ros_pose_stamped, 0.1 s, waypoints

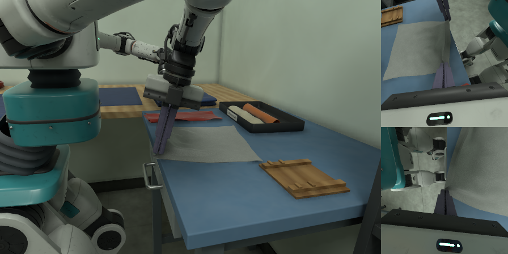R 271 -156 848, -23 7 -97, 95 -19 -24, 2. L 348 59 848, -11 -64 -76, -99 17 0, 2. Base. Camera 163 -715 1087, 30 90 -31, 95 -31 3
right_pose: {position: {x: 0.2711, y: -0.1564, z: 0.8479}, orientation: {x: -0.768, y: -0.629, z: 0.070, w: 0.101}}
right_gripper: {position: 0.0022}
left_pose: {position: {x: 0.3478, y: 0.0595, z: 0.8485}, orientation: {x: 0.604, y: -0.718, z: 0.222, w: 0.265}}
left_gripper: {position: 0.0020}
base: {forward: 0.0000, left: 0.0000, turn_left: 0.000}

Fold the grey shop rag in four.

right_pose: {position: {x: 0.2713, y: -0.1565, z: 0.8481}, orientation: {x: -0.767, y: -0.630, z: 0.068, w: 0.102}}
right_gripper: {position: 0.0050}
left_pose: {position: {x: 0.3483, y: 0.0595, z: 0.8489}, orientation: {x: 0.604, y: -0.719, z: 0.222, w: 0.264}}
left_gripper: {position: 0.0006}
